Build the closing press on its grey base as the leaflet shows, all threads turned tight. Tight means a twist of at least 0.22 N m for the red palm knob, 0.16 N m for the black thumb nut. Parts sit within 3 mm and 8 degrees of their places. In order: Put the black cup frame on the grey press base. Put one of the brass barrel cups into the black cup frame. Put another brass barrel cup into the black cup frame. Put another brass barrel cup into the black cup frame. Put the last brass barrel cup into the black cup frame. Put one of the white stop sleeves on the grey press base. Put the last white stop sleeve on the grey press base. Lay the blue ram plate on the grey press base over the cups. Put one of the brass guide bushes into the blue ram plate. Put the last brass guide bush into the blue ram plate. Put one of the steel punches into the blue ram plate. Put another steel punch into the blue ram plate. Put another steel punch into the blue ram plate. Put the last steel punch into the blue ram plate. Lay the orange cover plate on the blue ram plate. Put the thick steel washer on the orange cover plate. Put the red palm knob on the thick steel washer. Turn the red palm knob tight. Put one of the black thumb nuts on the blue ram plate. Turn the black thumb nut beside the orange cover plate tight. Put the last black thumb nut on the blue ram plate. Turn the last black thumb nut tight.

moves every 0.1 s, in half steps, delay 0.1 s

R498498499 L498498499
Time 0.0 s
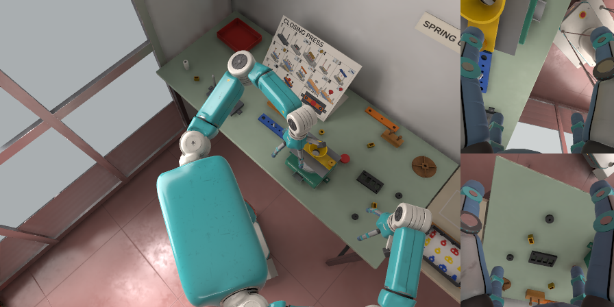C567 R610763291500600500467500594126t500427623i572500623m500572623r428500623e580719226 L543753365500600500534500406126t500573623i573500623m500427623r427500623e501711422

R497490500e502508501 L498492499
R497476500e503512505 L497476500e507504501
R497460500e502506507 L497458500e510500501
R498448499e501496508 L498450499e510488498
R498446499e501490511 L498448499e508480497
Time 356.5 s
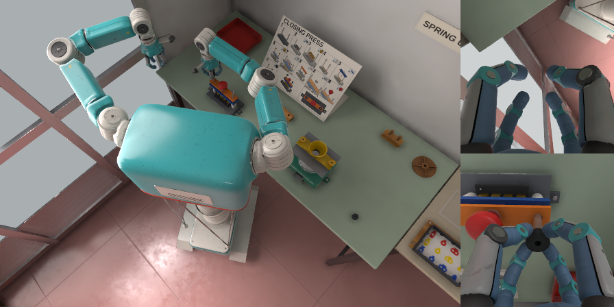C567 R465780472502600502510498600019t500484624i517500622m500517623r484500623e517736424 L410747466500600501586500448032t500523623i523500623m500478623r477500623e344702438

R499500506502608500500t500511495m499488494
R501500506502610500500e489504498
R501500504502610500500
R501500506502610500500
R503500504502610500500i489499495m499487494r514499493
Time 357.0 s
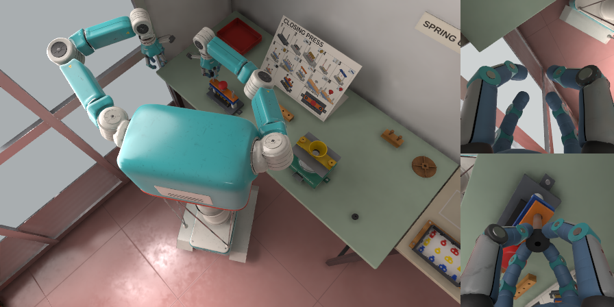C567 R465780472503600500588497547019t500485624i516500622m500518623r483500623e514738423 L410748466500600500586500448032t500523623i523500623m500478623r477500623e344702438

R503500504500610500500
R503502504500602500500
R503500504502566500500i489499495m499486493r514499493
hold
hold
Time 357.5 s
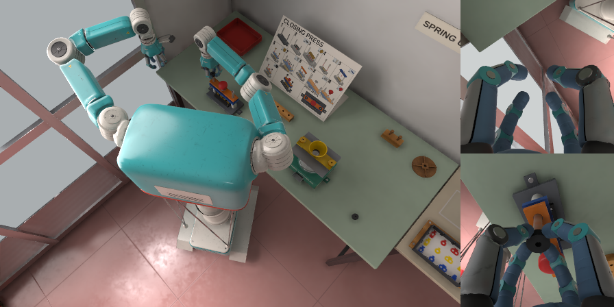C567 R465780472502600497593497463019t500486624i516500622m500518623r483500623e512741422 L410748466500600501586500448032t500523623i523500623m500478623r477500623e344702438

Ri490499495m499486493r514499493
R502500502t500507496i492499496m499489495r511499495
R502498500t500503499i497500499m500496499r504500499
R501496496t500499500i501500500m500501500r499500500
Rt500498500i502500500m500502500r498500500
R502498498500494500500t500497500i503500500m500503500r496500500
R502498498500456500500t500496500i504500500m500504500r496500500
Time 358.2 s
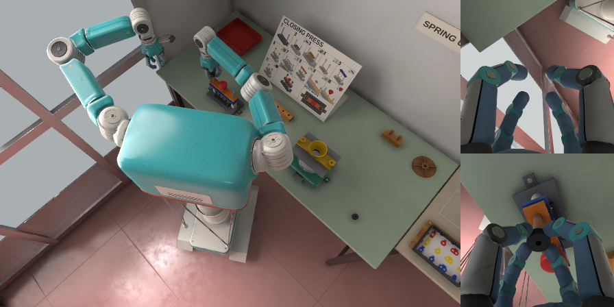C567 R465780472502600498592497461023t500484624i518500623m500520623r482500624e512741422 L410748466500600500586500448032t500523623i523500623m500478623r477500623e344702438

R500498498500414500500t500494499i505500500r496500500e511486506
R500496498500394500500i502500501m500501500
R500496498500392500500t500498500r499500500
R499496496500390500500
R500496498500390500500
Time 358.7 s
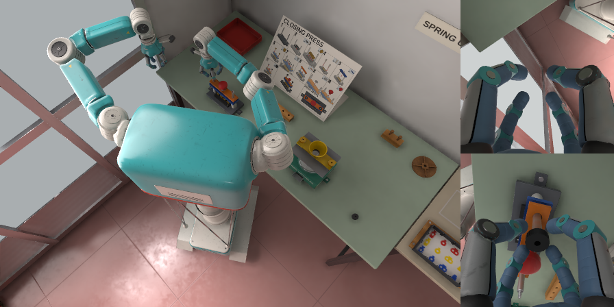C567 R465780472503600499595497532032t500477623i523500623m500523623r478500623e514739423 L410748466500600500586500448032t500523623i523500623m500478623r477500623e344702438

R500496498500390500500
R500498498500390500500
R500498498500390500500e515484505
R500496500502390500500
R500496498502390500500
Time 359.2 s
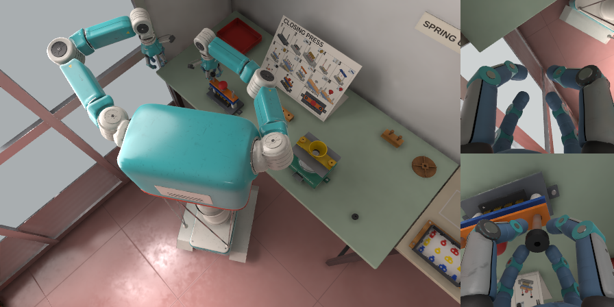C567 R465780472502600502523497597032t500478624i522500623m500523623r478500623e518736424 L410748466500600500586500448032t500523623i523500623m500478623r477500623e344702438

R500498498500390500500
R500498498500390500500
R502496498500390500500
R500496498500390498500
R500498498500390498500
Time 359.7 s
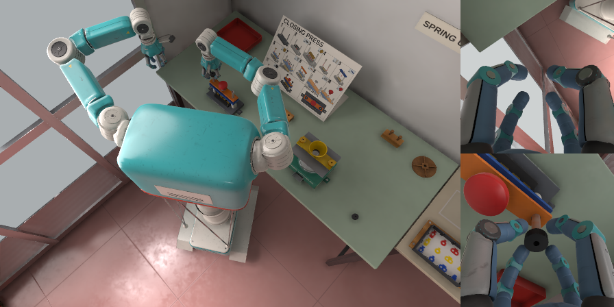C567 R465780472498600503429497570032t500478624i522500623m500523623r478500623e521734424 L410748466500600500586500448032t500523623i523500623m500478623r477500623e344702438

R500498498500390500500
R500496500500390500500
R500496500500390500500
R500496498500390500500e500486502
R500498498500390500500
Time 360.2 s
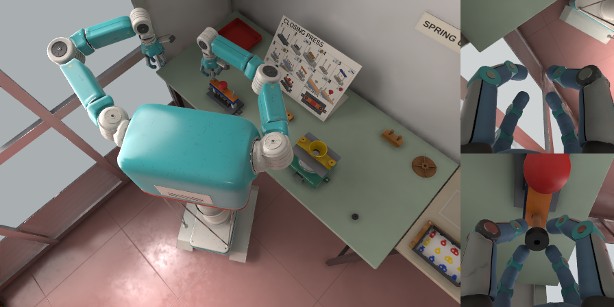C567 R465780472497600500403497477032t500478624i522500623m500523623r478500623e521732425 L410748466500600500586500448032t500523623i523500623m500478623r477500623e344702438

R500498498500390500500
R498496498500390500500
R500496498502390500500t500505500i495500500m500495500r505500500
R500498498502390500500t500506500i494500500r506500500
R500498498500390500500t500506500i494500500m500495500r506500500
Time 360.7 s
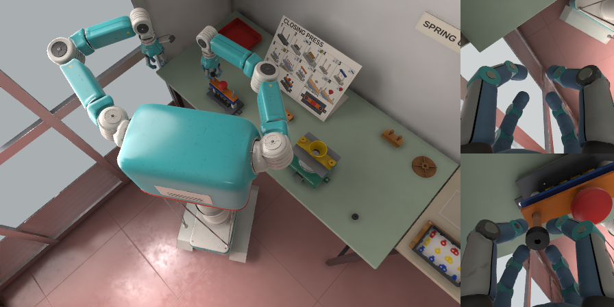C567 R465780472498600497468497405030t500479624i521500624m500522623r478500624e520729425 L410748466500600500586500448032t500523623i523500623m500478623r477500623e344702438

R500496498500388500500t500501500i494500500m500494500r506500500e494486501
R498496498500404500500t500503499i496500499m500497499r503500499
R498498498500480500500t500507497i491500496m500493497r507500496
R500498498500562500500t500510495i487500493m500489494r512500493
R500498498500602500500t500511495i485500492m500487493r513500493
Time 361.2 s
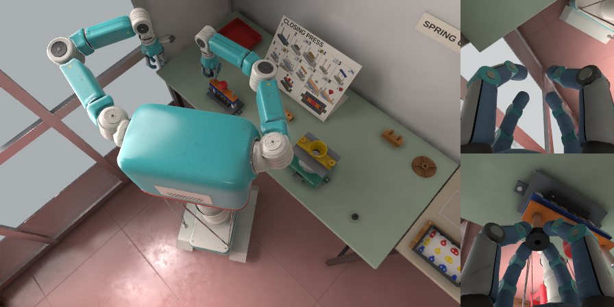C567 R465780472500600496542497409021t500483624i518500624m500517624r483500624e518727425 L410748466500600500586500448032t500523623i523500623m500478623r477500623e344702438

R500496498500610500500t500510495
R499496496500610500500
R499496496500610500500e510504500
R500496498500610500500
R500496498500610500500
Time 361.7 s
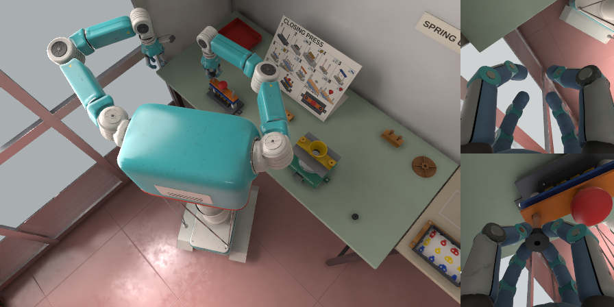C567 R465780472497600498439497421019t500484623i517500623m500516623r484500623e521730425 L410748466500600500585500448032t500523623i523500623m500478623r477500623e344702438

R499496496500610500500
R499496496500610500500
R497496496500610500500
R497496496500612500500
R498496498500610500500e498504498
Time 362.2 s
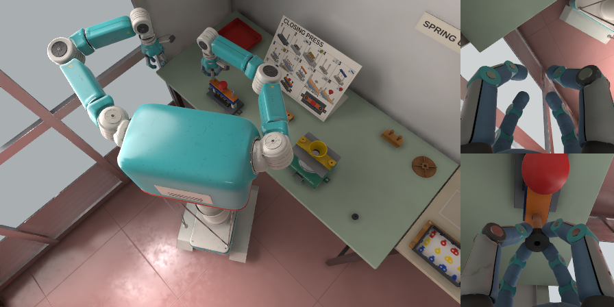C567 R465780472497600501400497500019t500484623i516500623m500516623r484500623e521732425 L410748466500600500586500448032t500523623i523500623m500478623r477500623e344702438

R498496498500610500500
R497496496502610500500
R497496496502610500500
R498496498500610502500
R498496498500610502500
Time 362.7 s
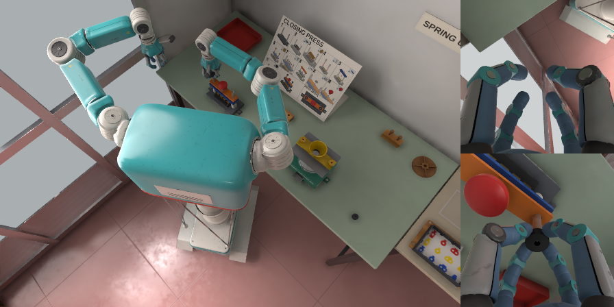C567 R465780472500600503447497585019t500484623i516500623m500516623r484500623e520734424 L410748466500600500586500448032t500523623i523500623m500478623r477500623e344702438

R498496498500610500500
R498496498500610500500e487504498
R498496498500610500500
R498496498500610500500
R500496498500610500500
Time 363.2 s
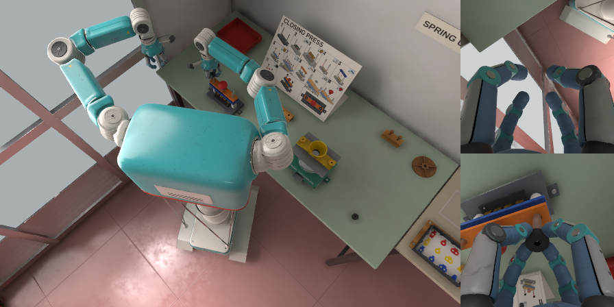C567 R465780472503600502544497590019t500484623i516500623m500516623r484500623e517736424 L410748466500600500586500448032t500523623i523500623m500478623r477500623e344702438

R500496498502610500500
R500496498502610500500
R500496498500612500500e491504497
R500496498500610500500
R500496498500602500500
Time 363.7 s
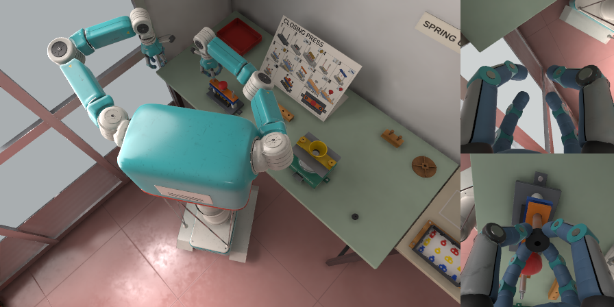C567 R465780472503600499600497509019t500484623i517500623m500517623r484500623e514739423 L410748466500600500586500448032t500523623i523500623m500478623r477500623e344702438

R500496498500566500500
hold
hold
hold
hold
hold
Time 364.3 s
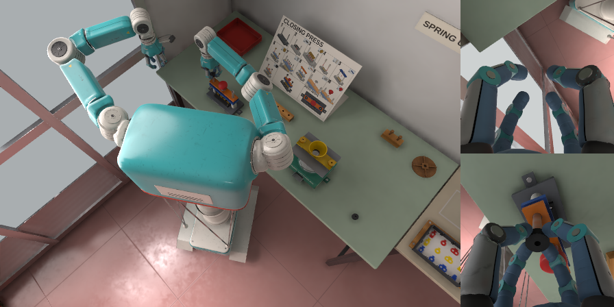C567 R465780472502600497592497461019t500484623i517500623m500517623r484500623e512740422 L410748466500600500586500448032t500523623i523500623m500478623r477500623e344702438

R500494498
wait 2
Rt500505498i492500497m500494498r507500498
Rt500500499i499500500m500499500r501500500
Rt500498500i501500500m500501500r499500500
R499494496500492500500t500497500i503500500m500503500r497500500
R500496498500456500500t500497500i503500499m500504499r496500499
R500496498500416500500t500497500i503500499
R500498498502396500500t500497500i503500500
R500498498500390500500i502500500m500501500r498500500
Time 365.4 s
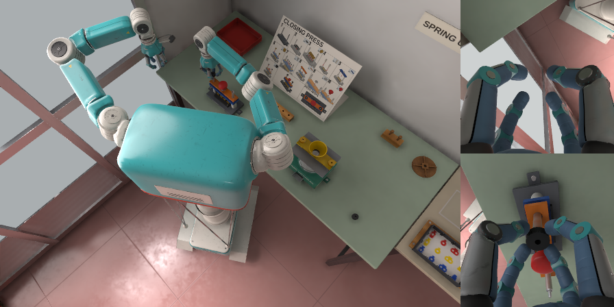C567 R465780472503600498600497492028t500479623i520500623m500521623r480500623e513739422 L410748466500600500586500448032t500523623i523500623m500478623r477500623e344702438

R500498498500390500500e513486506
R500498498500390500500m500501501
R500496498500390500500
R500496498500390500500
R500496498500390500500
